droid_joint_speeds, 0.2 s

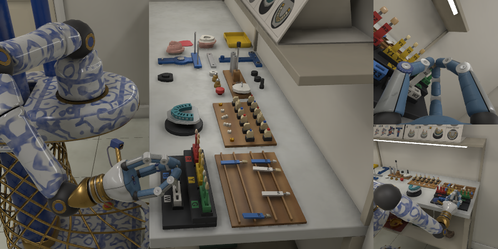R joints 115 76 36 96 77 79 -97, 314 -470 99, 93 -7 36, -22 -90 39, 5, tips 0 -12 147, 7 4 145, -10 6 147. Torso joints 454. Base. Camera 285 -1126 596, 8 85 -52, 100 -8 0

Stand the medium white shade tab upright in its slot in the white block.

[-0.01, 0.03, -0.01, -0.03, -0.01, 0.01, 0.00, 1.00, 0.000, 0.000, 0.000, 0.000, 0.000, 0.000, 0.000, 0.000, 0.000, 0.000, 0.000, 0.000, 0.00]
